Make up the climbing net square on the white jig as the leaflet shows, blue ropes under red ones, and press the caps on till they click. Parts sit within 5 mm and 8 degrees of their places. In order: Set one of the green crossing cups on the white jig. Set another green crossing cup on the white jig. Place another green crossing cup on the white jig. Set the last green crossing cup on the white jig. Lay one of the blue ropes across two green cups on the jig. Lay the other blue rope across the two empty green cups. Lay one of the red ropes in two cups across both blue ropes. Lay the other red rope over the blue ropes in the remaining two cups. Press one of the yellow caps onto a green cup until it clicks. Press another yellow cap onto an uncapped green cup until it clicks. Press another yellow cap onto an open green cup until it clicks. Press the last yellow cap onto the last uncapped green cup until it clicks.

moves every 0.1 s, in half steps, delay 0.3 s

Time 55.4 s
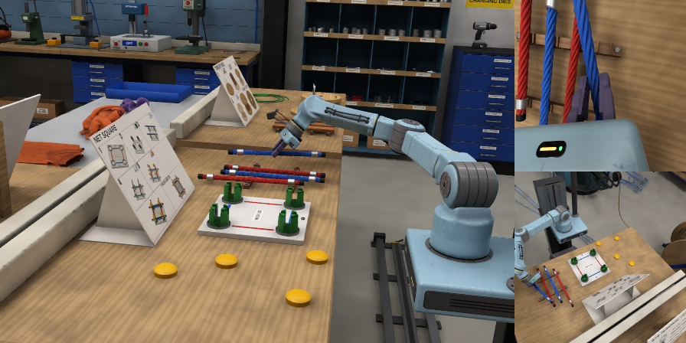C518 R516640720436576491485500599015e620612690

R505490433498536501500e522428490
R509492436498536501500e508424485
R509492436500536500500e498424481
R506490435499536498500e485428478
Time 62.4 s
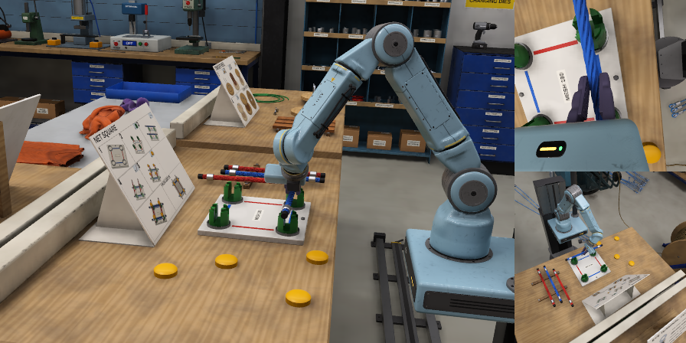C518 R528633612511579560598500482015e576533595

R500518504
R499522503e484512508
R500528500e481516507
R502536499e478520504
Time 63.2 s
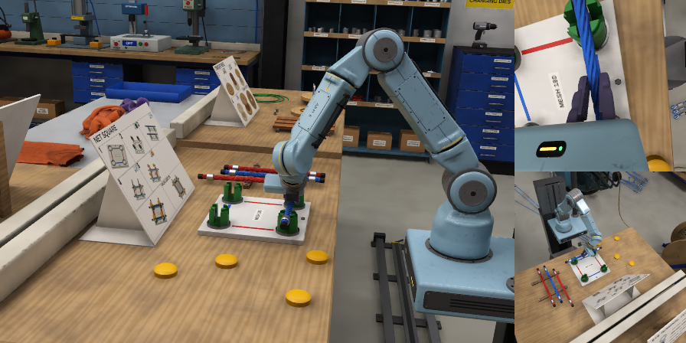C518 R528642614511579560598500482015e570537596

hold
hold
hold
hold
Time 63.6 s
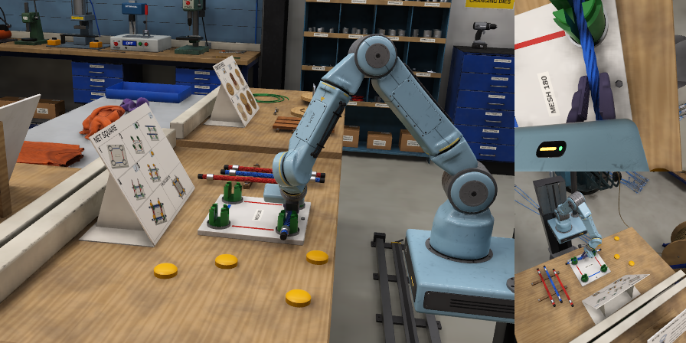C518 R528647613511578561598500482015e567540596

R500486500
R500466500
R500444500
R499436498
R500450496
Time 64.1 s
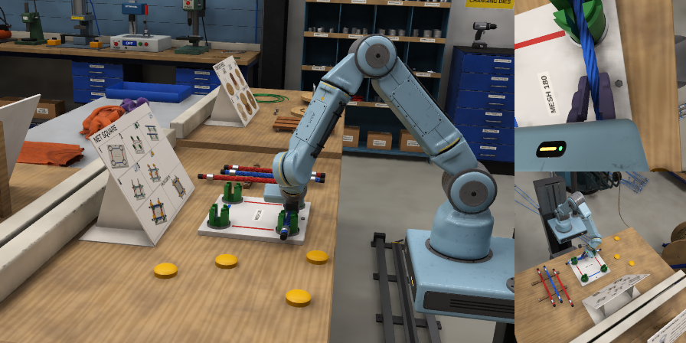C518 R528646613511579561598500482015e567540596

R501472493
R500488496
hold
R500500500
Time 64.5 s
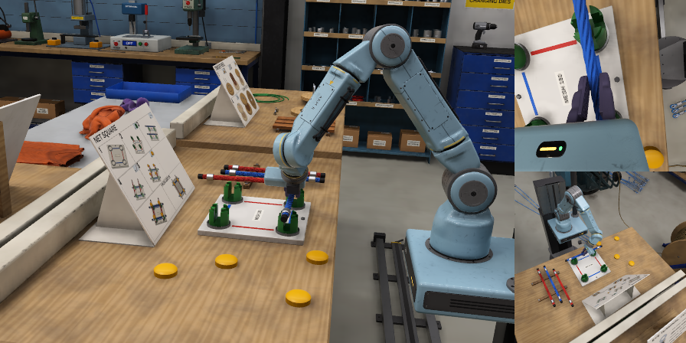C518 R528635613511579560598500482015e575534595

hold
hold
R500506504
R498512510
R499516512
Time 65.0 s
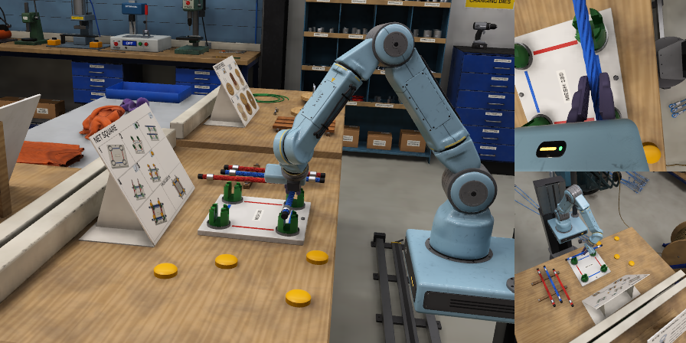C518 R528633612511579560598500482015e576533595

R499516507e488510512
R499520503
R501528502
R500536500
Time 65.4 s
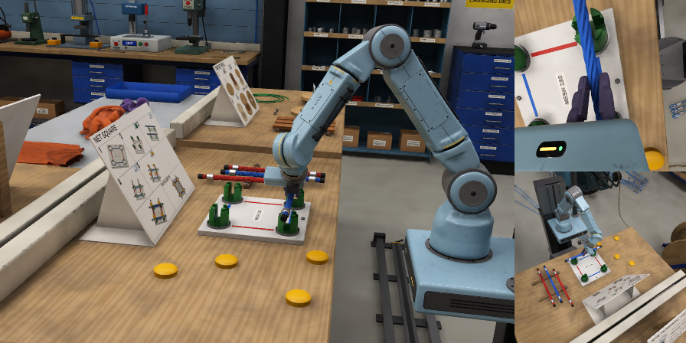C518 R528636614511579560598500482015e574534595

R500540500
R500534500
R500524500
R500512500
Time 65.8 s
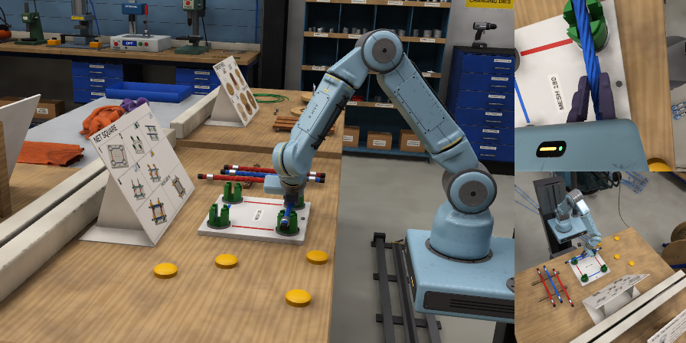C518 R527643615511579560598500482015e570537597

hold
hold
hold
hold
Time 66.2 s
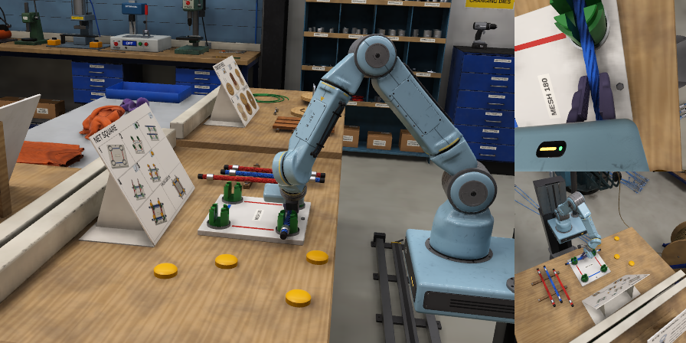C518 R528647615511579560598500483015e567540597

R500500500
hold
hold
hold
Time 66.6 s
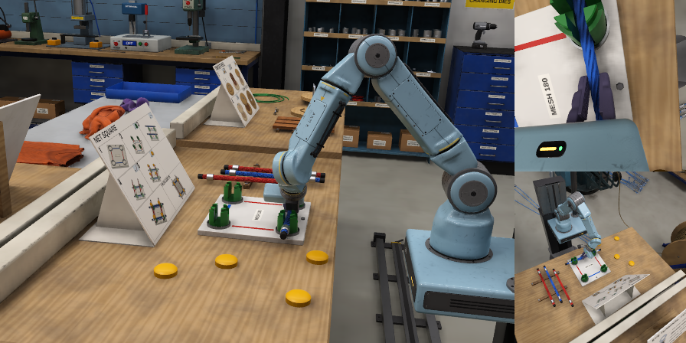C518 R528647615511579560598500482015e567540597

hold
hold
hold
hold
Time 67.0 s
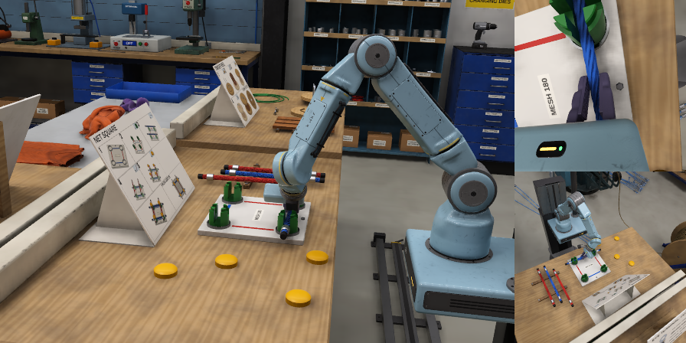C518 R528647615511579560598500482015e567540596

hold
hold
hold
hold
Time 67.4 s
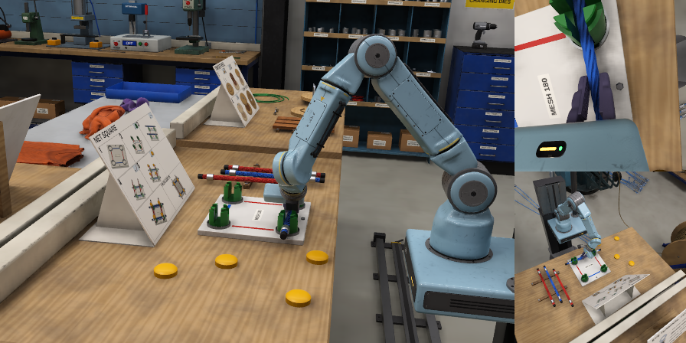C518 R528647615511579560598500482015e567540596

hold
hold
hold
hold
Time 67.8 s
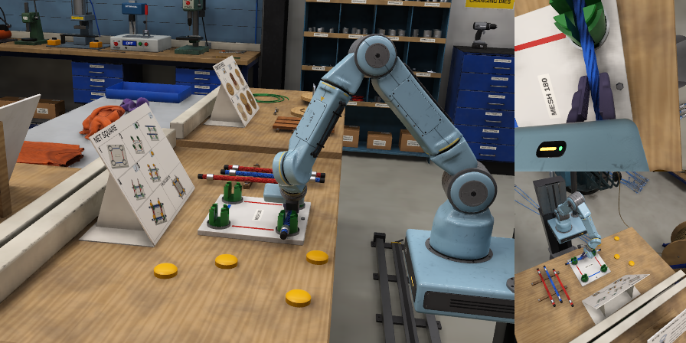C518 R528647615511579560598500482015e567540596

hold
hold
hold
hold
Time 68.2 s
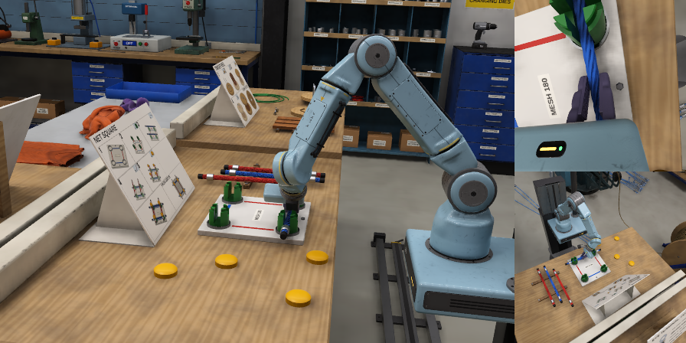C518 R528647615511579560598500482015e567540596

hold
hold
hold
hold
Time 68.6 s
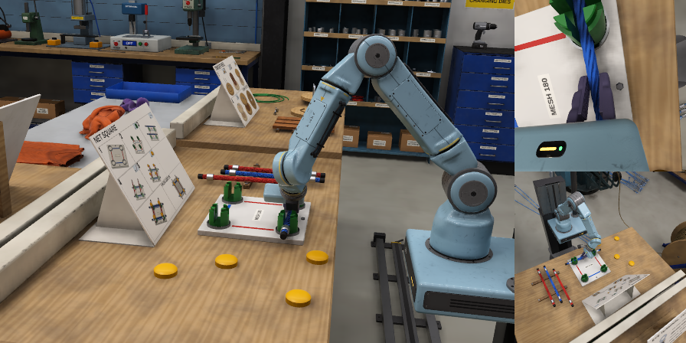C518 R528647615511579560598500482015e567540596

hold
hold
hold
hold
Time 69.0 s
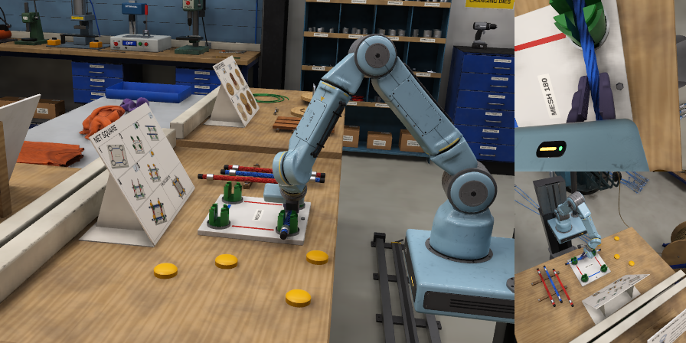C518 R528647615511579560598500482015e567540596

hold
hold
hold
hold
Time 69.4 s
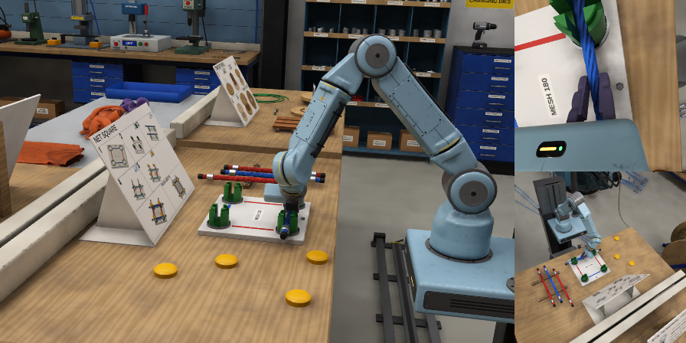C518 R528647615511579560598500482015e567540596

hold
hold
hold
hold
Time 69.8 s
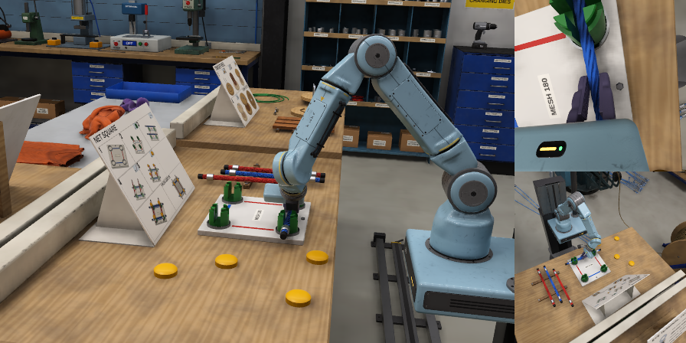C518 R528647615511579560598500482015e567540596

hold
hold
hold
hold
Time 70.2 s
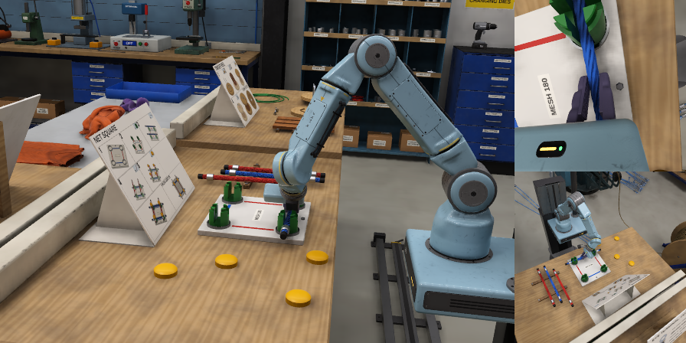C518 R528647615511579560598500482015e567540596

hold
hold
R500500500500500500517
hold
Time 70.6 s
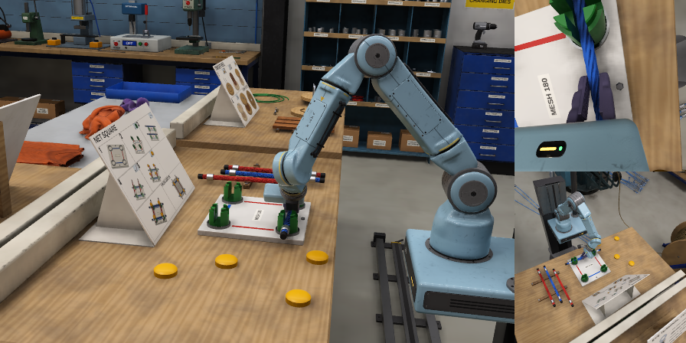C518 R528647615511579560598500482015e567540596

R503500501
R504498500
R506484499
R507466501
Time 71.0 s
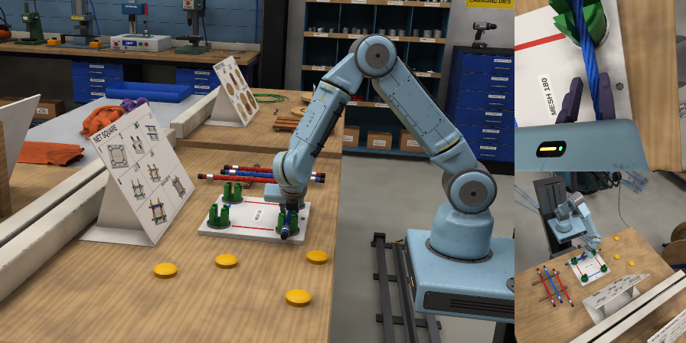C518 R528647615511579560598500483032e567540597

R505444515499492498500
R504434531499484498500
R503446543499476498500e555464527
R502466546499468498500
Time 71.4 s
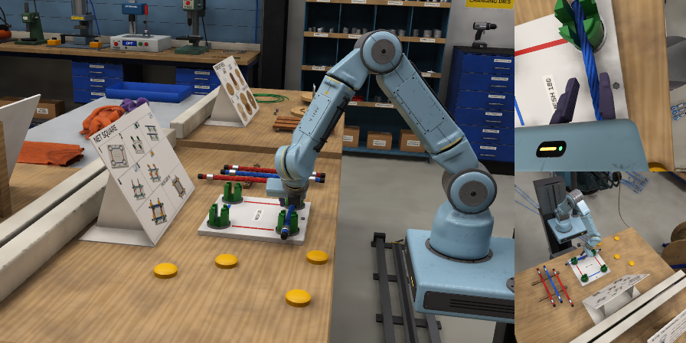C518 R529642615510579560599500483032e570537596

R497478550497464499500
R499482549497462499500
R500486551497462499500
R499490549498464501500
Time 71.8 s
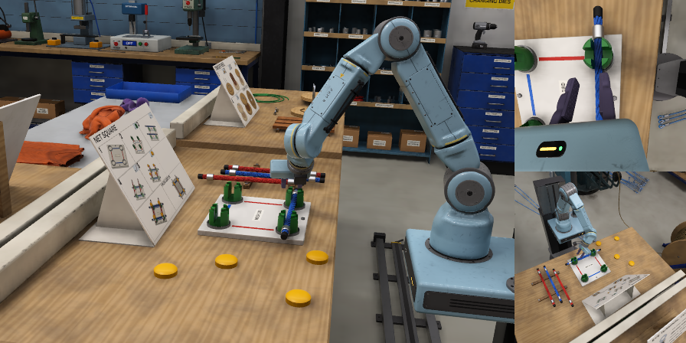C518 R529632624499579561600498503032e581530601

R499494549498464501500
R499496549497464499500
R500496551497464499500
R500496551498464501500
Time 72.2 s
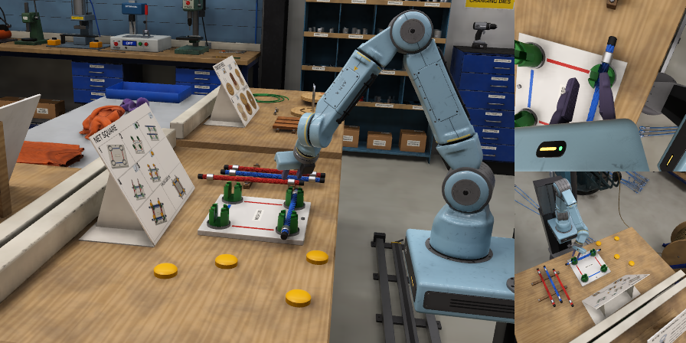C518 R529629635483580557595498531032e590526606

R500500551497464499500
R499502549497464499500e525500537
R499502549497462499500
R502502550497462499500
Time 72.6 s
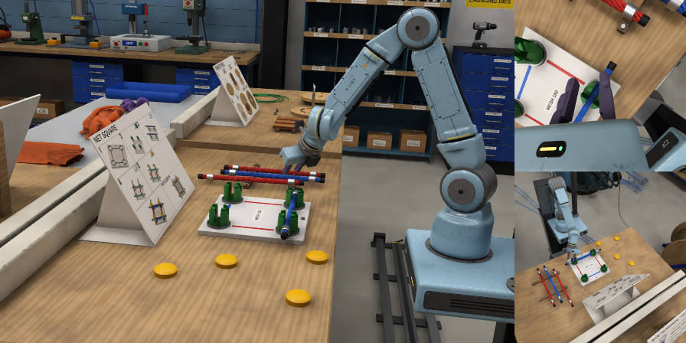C518 R529628645470581550585498553032e596524611

R501502548498464501500
R500504547498466501500
R501504539497472499500e514510538
R500504533499476498500
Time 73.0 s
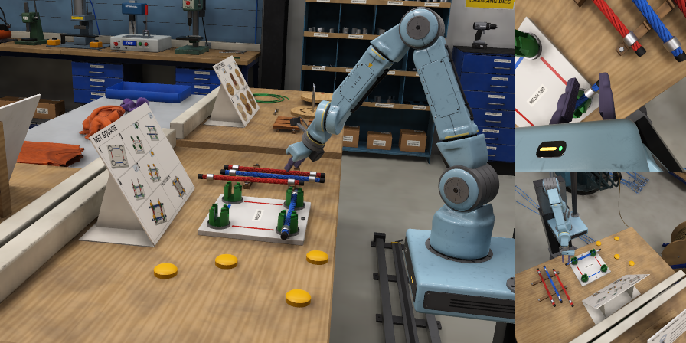C518 R529629657457582537564498577032e601525619

R499504529500478500500
R500504529500478500500
R501502530500478500500e552532584
R502504532497476499500e557542590
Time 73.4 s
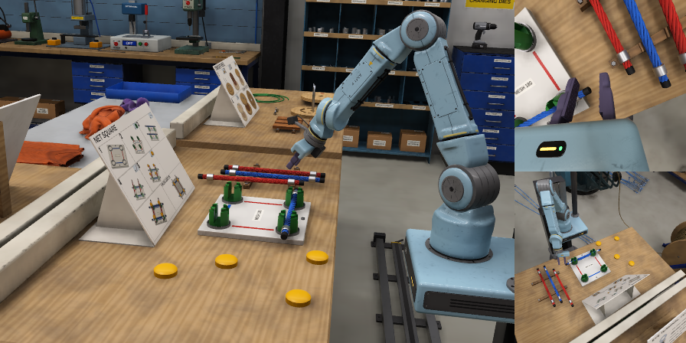C518 R530630665451583527547499588032e605527628

R500504538497474499500e563558598
R501506548500470500500
R503506552500474500500
R502506541498486501500
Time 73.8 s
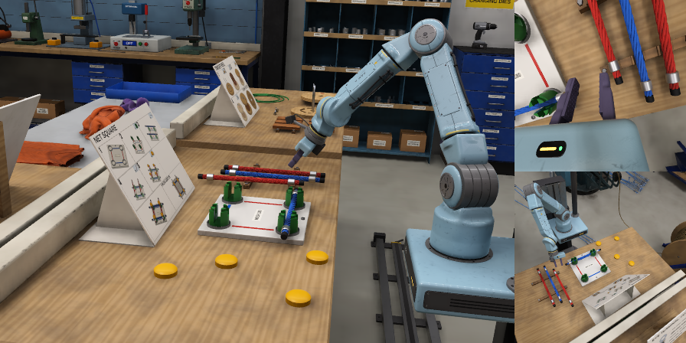C518 R530631672448584517531500595032e616534646

R501504520
R500502509
hold
hold
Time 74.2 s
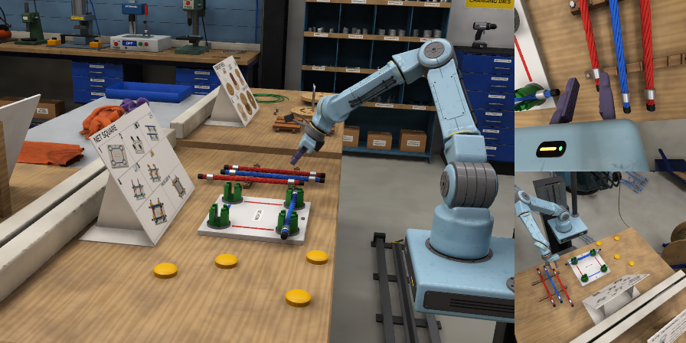C518 R531632682446584509517500599032e628549665

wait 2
R489506510
R478512524
R463522542
R452532557
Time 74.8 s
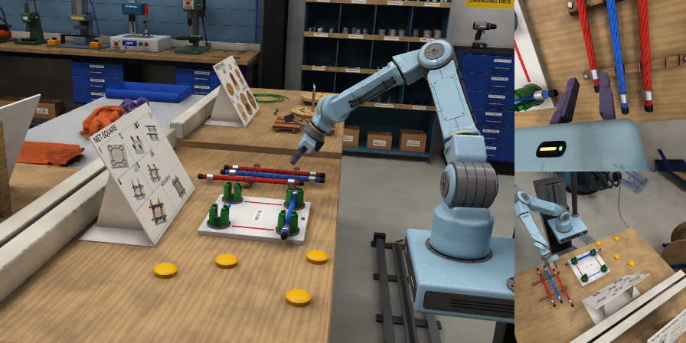C518 R531632682446584509517500599032e629550666

R446542555
R449546542
R453548523
R463550507
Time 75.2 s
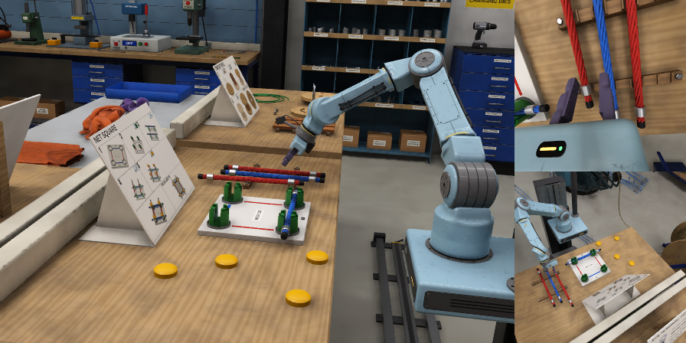C518 R523637691446584509517500599032e623559672

R477538498
R488522497
R495510498
hold
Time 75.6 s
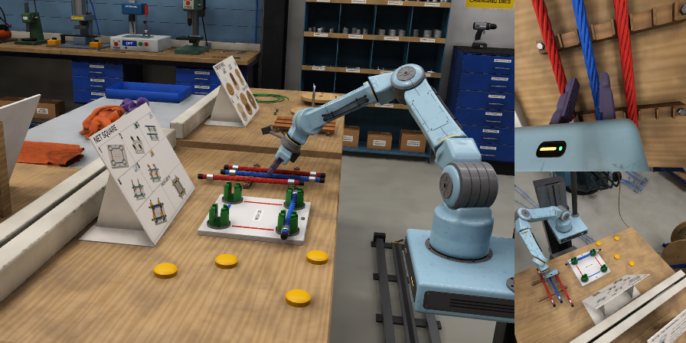C518 R513647697446584509517500599032e613570677

R500500500
hold
hold
hold
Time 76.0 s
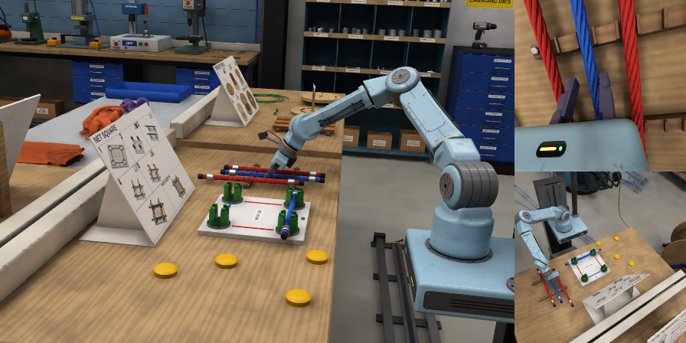C518 R512650696446584509517500599032e610571677

R500500500500500500476
hold
hold
hold
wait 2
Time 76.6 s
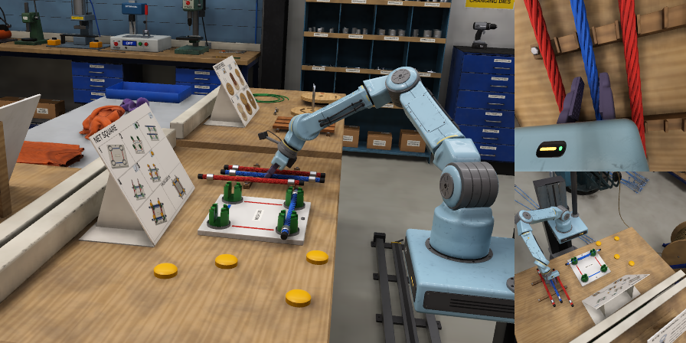C518 R511650696446584509517500599019e610571677

R500490500
R500476500
R495460489500504500500
R487448469500512500500
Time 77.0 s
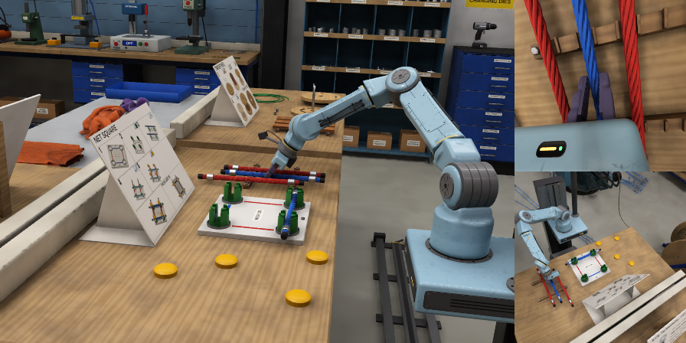C518 R511650696446584509517500599015e610571677

R480448450502520499500
R478460446502530499500
R479472448499534498500
R480478450499536498500
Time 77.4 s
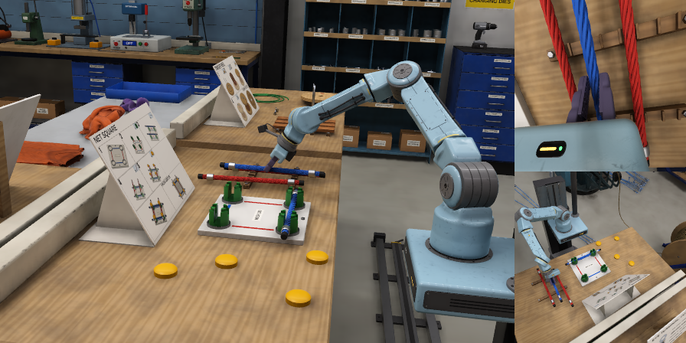C518 R510643693446584511521500598015e609564673

R482480449500536500500
R480482445500536500500e445458413
R481484447500536500500e451470421
R479486448500536500500e453478425
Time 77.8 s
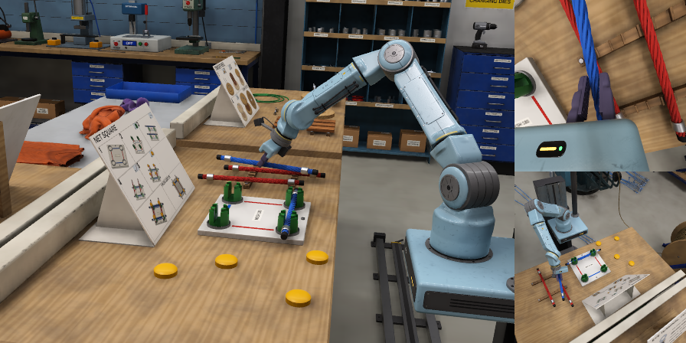C518 R505636682451584524544500590015e597548654

R480486445500538500500e455486430
R480488445502538499500e459492438
R480490445502536499500
R479492443500536500500
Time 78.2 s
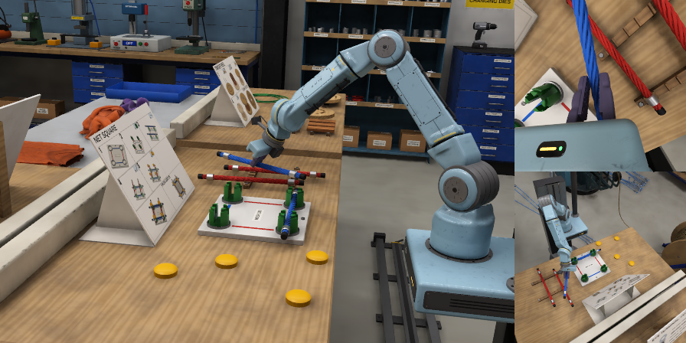C518 R501632670459584536567500575015e585540636

R480492445500536500500
R480494445500536500500
R481496442500536500500
R480498441500536500500
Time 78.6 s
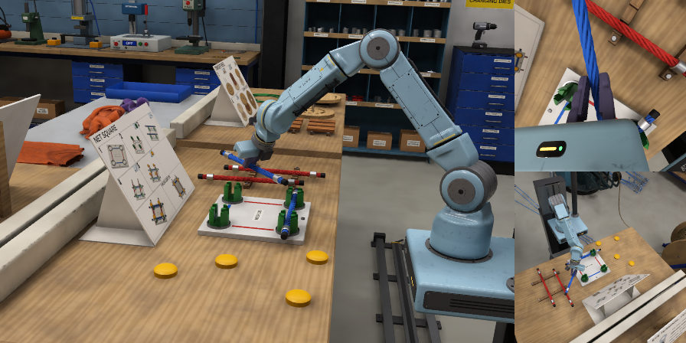C518 R496630658471584546585500553015e577539624

R479500443502536499500
R479500443502536499500
R480502441499536498500
R481502442500536500500
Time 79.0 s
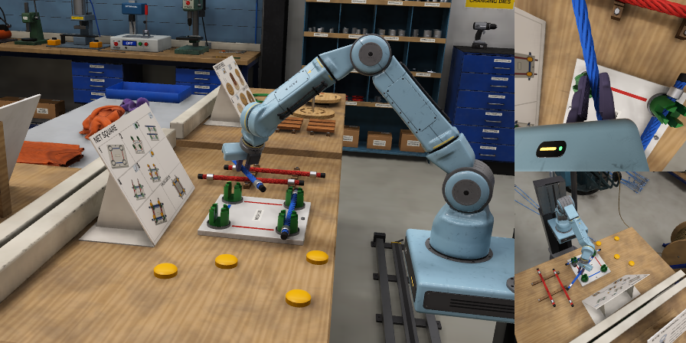C518 R492629646484584552596501528015e569542613

R479506439500534500500
R477512433500530500500
R480512445500522500500
R484510463
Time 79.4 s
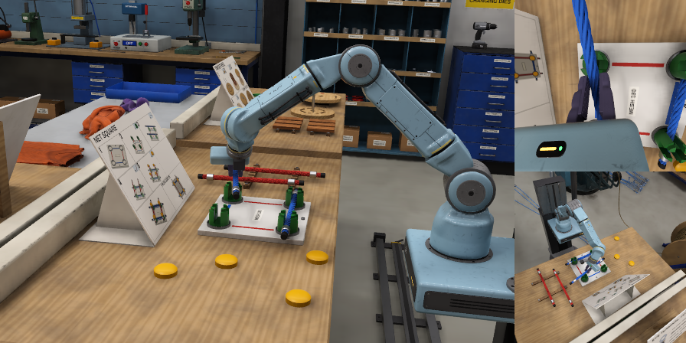C518 R488629635498584555600500504015e560548604

R490504480500502500500
hold
R499500498
hold
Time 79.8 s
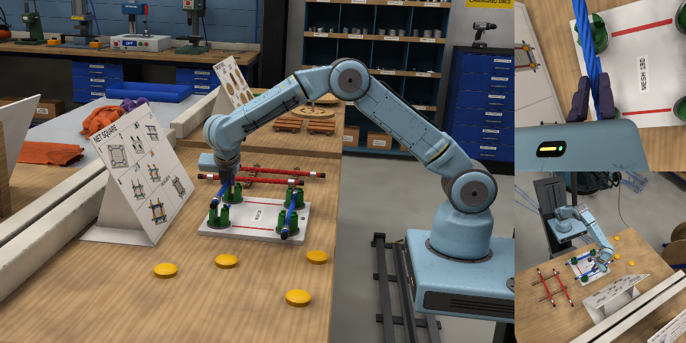C518 R484632622509584554599500484015e553554596

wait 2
R501508502
R502516504
R502520504
R503520501
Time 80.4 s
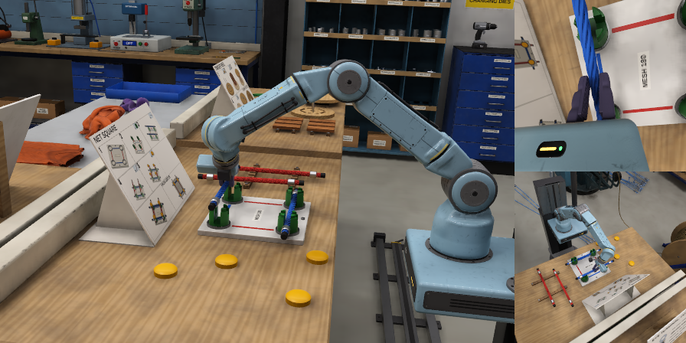C518 R483632621509584554599500484015e553555596

R503524501e494510505
R500526500e492512506
R500534500e488516503
R500540500e487518500
